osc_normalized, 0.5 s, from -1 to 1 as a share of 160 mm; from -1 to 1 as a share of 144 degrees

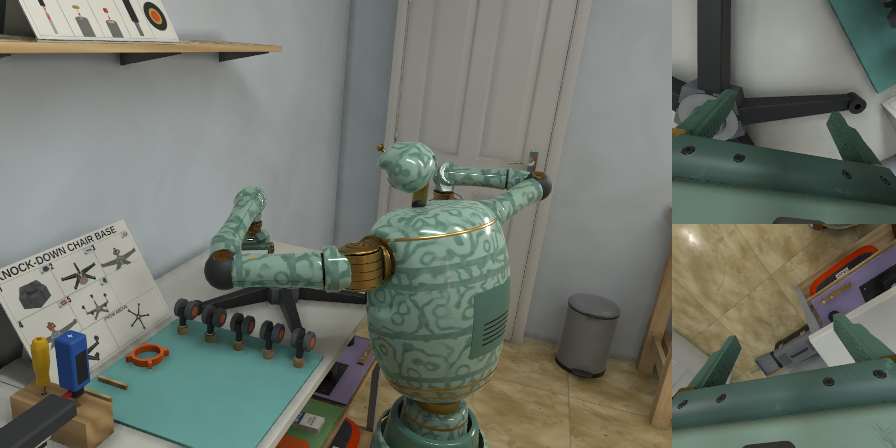R 328 -428 161, 0 -1 -100, 0 100 -1, 110. L 520 248 132, 0 0 -100, 51 86 1, 110. Base. Camera -636 1159 791, 64 -70 -32, -72 -69 7

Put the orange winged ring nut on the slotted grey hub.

[0.000, 0.000, 0.000, 0.000, 0.000, 0.000, -1.00, -0.091, 0.639, 0.004, -0.002, 0.005, -0.262, -1.00, 0.000, 0.000, 0.000]
